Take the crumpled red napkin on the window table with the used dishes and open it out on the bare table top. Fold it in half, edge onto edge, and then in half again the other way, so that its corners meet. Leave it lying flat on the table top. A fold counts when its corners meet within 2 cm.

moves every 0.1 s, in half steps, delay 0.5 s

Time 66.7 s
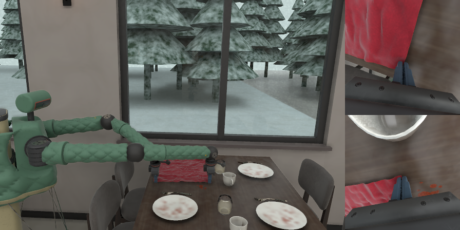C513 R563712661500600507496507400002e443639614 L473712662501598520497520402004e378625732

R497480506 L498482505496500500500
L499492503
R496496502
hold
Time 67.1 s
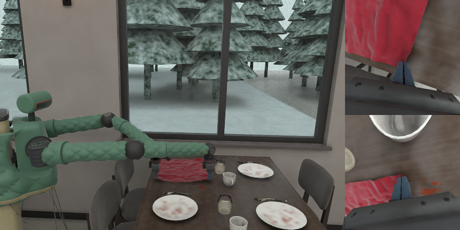C513 R563704663511599508497509400001e442629604 L473704665501599516497516401002e377620737

hold
hold
L496496502
L496496502
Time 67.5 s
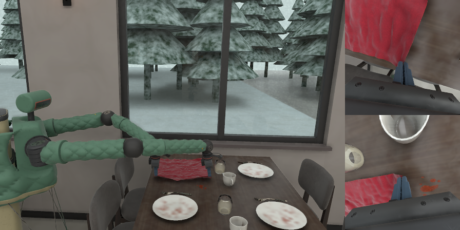C513 R563701664515599509497509400001e441628602 L473701665501599514497514401002e377620739

hold
hold
R497476515501502497500 L497478515497500499500
R497458531 L497460531493500499500
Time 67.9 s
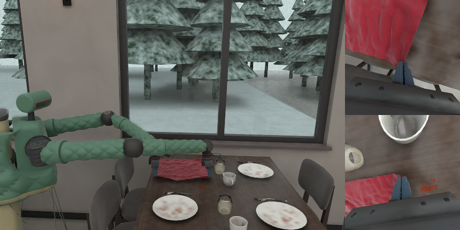C513 R563701664515598509497510400001e441628602 L473701665501599514497514401002e377620739

R497442548502502495500 L497444549488500500500
R499436556502504492500 L499438560487500501500e490496544
R499438564504504491500 L499438569488500502500
R498446572506502490500 L498448572489500501500
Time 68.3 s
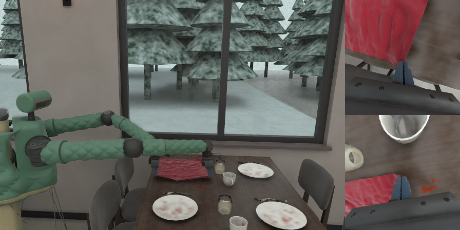C513 R563701664515598509497510401001e441627602 L473701665501599513497514401002e376619740

R500458580507502487500e498506572 L500460582491500500500
R500468587507502484500e500506575 L499470590
R498478592509500484500 L499478594498500501500
R497484595509500484500 L500486596e487514539
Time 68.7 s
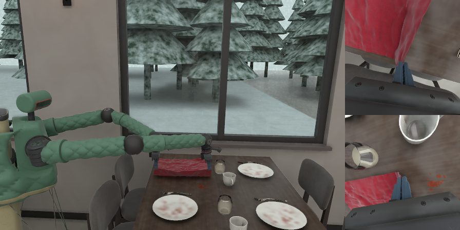C513 R564689675520598510495511401001e441622608 L473689676501600505497505400002e372614753

R499490594509500484500 L499492598e488512536
R498494597510500481500 L499494598e486516537
R499502594510500481500 L498502597e488524536
R498510588509500484500 L499514590e491530530
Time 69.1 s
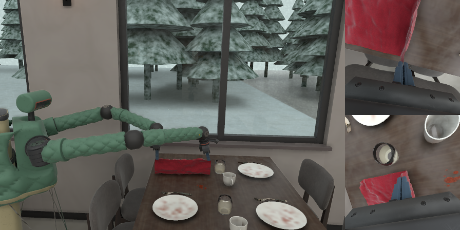C513 R565682693529595515495517402001e440619617 L474682695501600500497500400002e367613767

R497522582507500484500 L499524585e494536526
R498528574507500484500 L499530576e495536521
R496534568508500486500 L498536567
R496542564508500486500 L500542566
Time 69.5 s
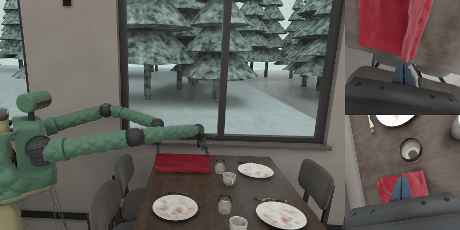C513 R565681714541589521498524403001e440620627 L474681716500600500497500400002e362613779

R497544561507500487500 L499548564
R496544559507500487500 L499546564
R495534549506500490500 L497538552
R492524536504500491500 L498528538e506534499
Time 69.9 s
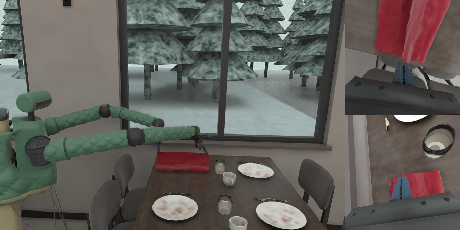C513 R566687731550583526501530404001e439625637 L475687733500600500497500400002e359617787

R493508520 L497514520e509522491
hold
hold
R495494498 L498496501
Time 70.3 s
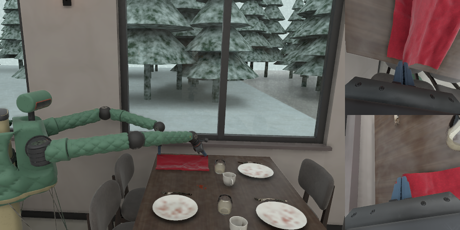C513 R567698744557577530504534406001e438633647 L475697747500600500497500400002e356624792

hold
hold
hold
L497496499
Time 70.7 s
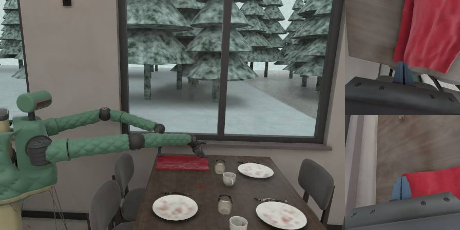C513 R567701748559574531505535407001e438635649 L475700751500600500497500400002e356624793

R494492497
hold
L496496502
hold
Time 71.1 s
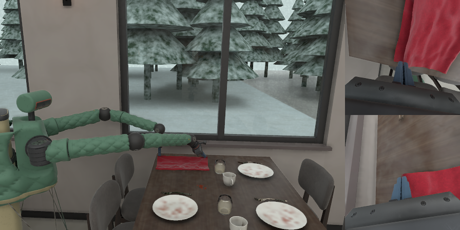C513 R567701748559574531505535407001e438635650 L475701751500600500497500400002e356624793

R492500507 L497506506
R490510515503498496500e487540551 L497518515e514526488
R489518522e485546556 L498528522e511538491
R492512523501500497500e482558562 L499526523e511544494
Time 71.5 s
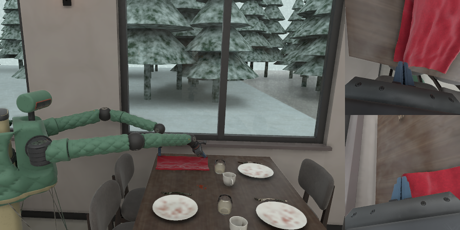C513 R567701748559574531505535407001e438635649 L475700751500600500497500400002e356624793

R490512519 L499522519e511540491
R491506509 L499516510e513532486
R494500501 L496506502e512520484
Le512516484
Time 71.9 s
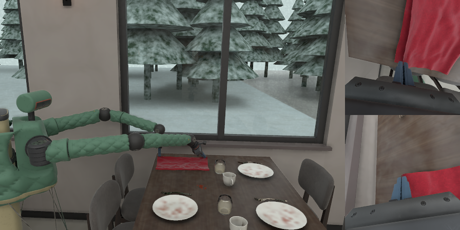C513 R566703750560574532506536407001e437636652 L475704753500600500497500400002e356626794

L497494499
hold
R490492499
hold
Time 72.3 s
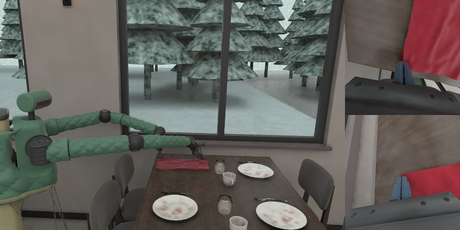C513 R566707754560573532506536407001e436640656 L476709756500600500497500400002e356629794

hold
R493492499 L498496501
hold
hold
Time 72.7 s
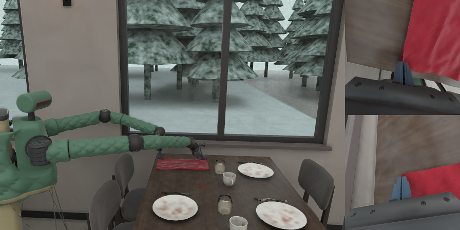C513 R566707754560573532506536407001e436640656 L476709756500600500497500400002e356629794

L497498499
hold
R490492499500500500521 L497496499500500500520
L498496501
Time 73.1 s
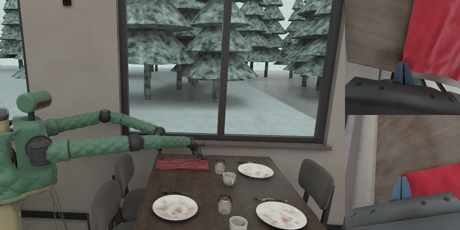C513 R566707754560573532506536407001e436640656 L476709757500600500497500400002e356629794

R491490500 L497496504
R493488504 L497496506
R492486507 L498492508
R492482507 L498488508
R492474502499500498506 L498480505499500498506
R490460499 L496466502
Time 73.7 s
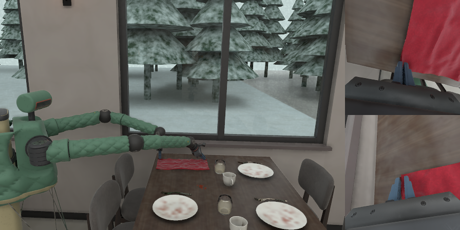C513 R566707754560574532506536407022e436640656 L476709756500600500497500400022e356629794

R491444496 L497450499
R492432490 L496436493
R492430486e494492517 L496434489e513484479
R491446484 L495448487
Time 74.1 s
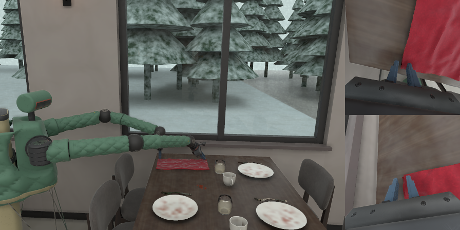C513 R567705756560574532506536407028e435640658 L476707758500600500497500400028e355628795

R491464489 L496468489
R493484495
hold
hold
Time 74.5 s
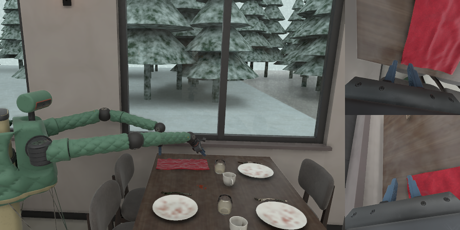C513 R566694754560573532506536407028e436632654 L476697757501600500497500400028e354622795

L496494500
hold
hold
R493494499
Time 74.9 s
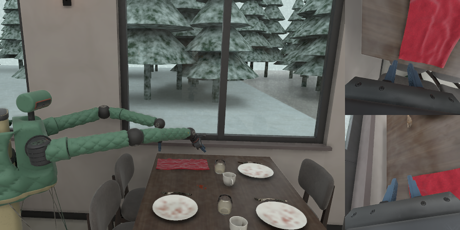C513 R566689753560573532506536407028e436629652 L476691755501600500497500400028e355620794

L496496502
hold
L497496499
L497496499
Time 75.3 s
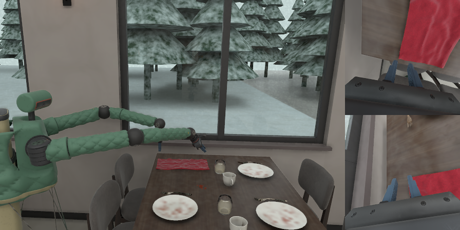C513 R566689752560573532506536407028e437629652 L476691755501600500497500400028e354620794

R493494499500500500503 L497496499500500500503
R484494493501504502500 L497496499500506500500
R472494483504510507500 L497498499500512500500
R458490469505518513500 L497498499500520500500
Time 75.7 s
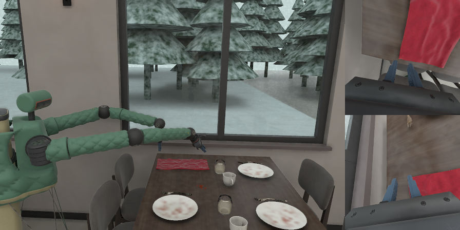C513 R566689752560573532506536407028e437629652 L476691755501600500497500400028e354620794

R442492457505524518500e505478468 L496496497500530500500
R433492453507528521500e505478459 L496498497500534500500
R430494452508528523500e509496454 L496498497500534500500
R430494452508528523500 L497498499500534500500
R432496451506528524500 L497500499500534500500e514516483
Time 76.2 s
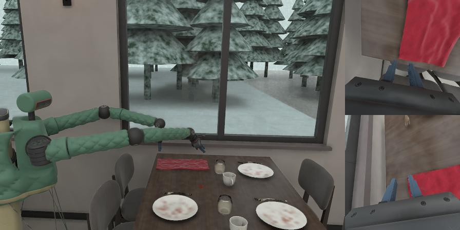C513 R563689750559575530500538407031e438624645 L476691755500600500491500400031e355621794

R429496450506530524500 L497500499500536500500
R427496451506530524500 L496498497500536500500
R428496455508530523500e501492468 L496500497500534500500
R427500458505530522500e499492473 L496502500502534499500
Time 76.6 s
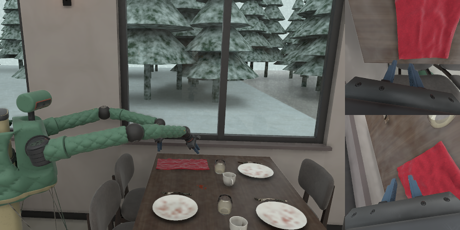C513 R549688740552582524475541412031e439615630 L476691755500600500466500406031e355622794

R427502463504530520500e501500477 L496502500502534499500
R424506466504532520500e501502481 L496504500499536498500
R425508471504532520500e501504486 L497506499499536498500
R422510474502534520500e506522481 L496506502501536497500
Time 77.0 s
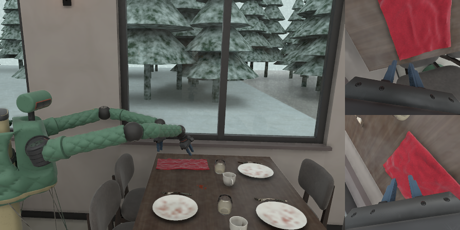C513 R534688730543589518450540423031e438608616 L476692754500600500442500418031e355623794

R422512479502534520500e509534484 L496506500502534499500
R421516484501534518500e505522493 L496508500502534499500
R420518487500534516500e502508504 L496510500501534497500
R418516492499534514500 L496510502500534496500
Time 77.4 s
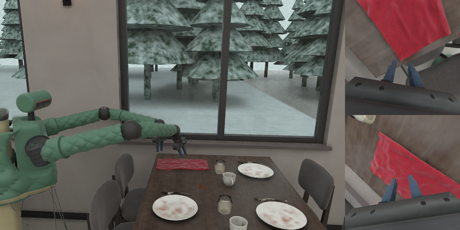C513 R519689722533593514429534439031e437604607 L475693754500600500423500436031e355624795

R417518491499536514500 L495510503501536497500
R420520492500534516500 L496512502501536497500
R420520492500534516500e503508510 L496512500501534497500
R421520493497534515500e503506514 L496510500501532497500
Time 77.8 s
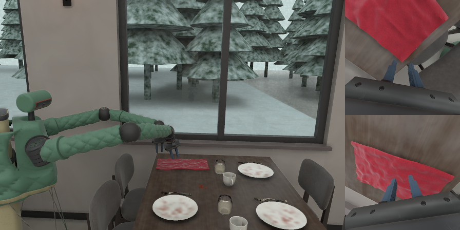C513 R502693718523597508412525460031e437605602 L475696754501600501409502459031e354626796

R434514495498528513500e505512513 L496506502501528497500
R450510496499520510500e505514509 L496504502500522500500
R470504496500512504500e504512511 L497502499500512500500
L497500499
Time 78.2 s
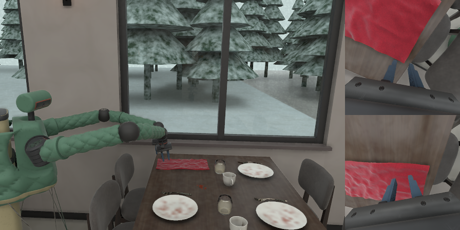C513 R485698716514599503402514484031e436605600 L475699754504600500401504484031e353629798

hold
hold
hold
hold
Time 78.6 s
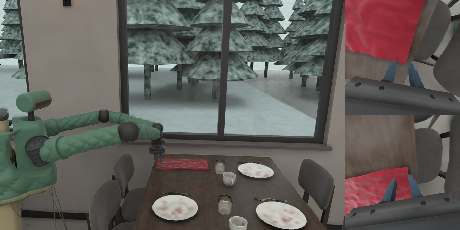C513 R473701715506600500400506503031e436604599 L474701754504600500400504503031e353630798

hold
L497498499
hold
L498498501
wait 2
R500518500498500501500 L496518502499500498500e510522490
R502538499 L495538503e509528491
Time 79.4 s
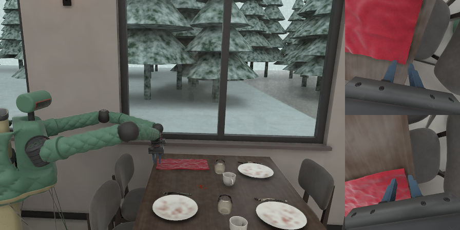C513 R472701715506600500400506504031e436604599 L474701754505600500400505504031e353630799

R502544499 L496544505501500497500
R499534498 L498532501500500496500
R497522499501500497500 L497520499
R497514499 L496514500
R497504499 L496506502
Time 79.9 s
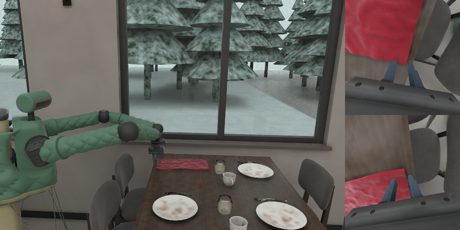C513 R473704715506600500400506504031e437606600 L474704754505600500400505504031e353632799

R497504499500500500492 L498502501500500500492
R500504500e504508520 L501502502
R503504501499500498485e504508516 L504502503501500497485
R507502501500500496500e507520512 L505502502500500496500
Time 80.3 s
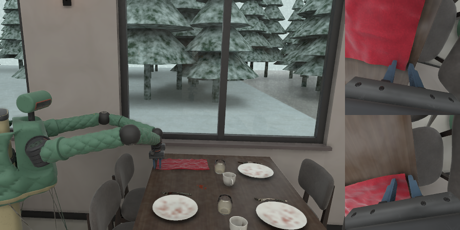C513 R473712715506600500400506504031e438609601 L474712754507600499400507504031e353635800

R507502501499500494492e507526508 L506500499500500496492
R509502500501500493500 L506502499499500494500
R506502499501500493500 L506500499501500493495
R506502499500500491500 L504500500501500493500
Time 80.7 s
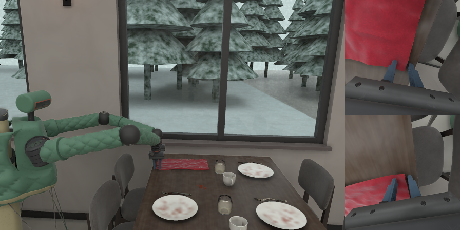C513 R473712715506600500400506504016e438609601 L474712755507600500400507504021e353635799

R506502499 L503500501499500494500
R504502500500500496500
hold
hold
